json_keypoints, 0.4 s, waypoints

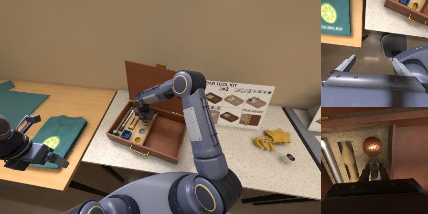R 525 -34 53, 1 0 -100, -56 -83 0, 27. L 272 331 301, 0 0 -100, -34 -94 0, 110. Base. Head -14 50. Camera 47 -17 766, 62 -15 -77, -24 -97 0
{"right": {"points": [523.9, -33.7, 173.4, 537.5, -14.6, 53.5, 511.5, -53.2, 53.4]}, "left": {"points": [271.7, 330.4, 421.1, 249.4, 269.5, 301.1, 293.9, 391.6, 301.2]}, "base": [0.0, 0.0, 0.000], "head": [-0.243, 0.873]}

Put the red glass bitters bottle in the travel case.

{"right": {"points": [523.8, -34.7, 166.3, 541.6, -9.4, 46.3, 507.2, -60.5, 46.2]}, "left": {"points": [271.8, 330.3, 421.1, 249.4, 269.5, 301.0, 294.0, 391.6, 301.2]}, "base": [0.3, 0.1, 0.000]}
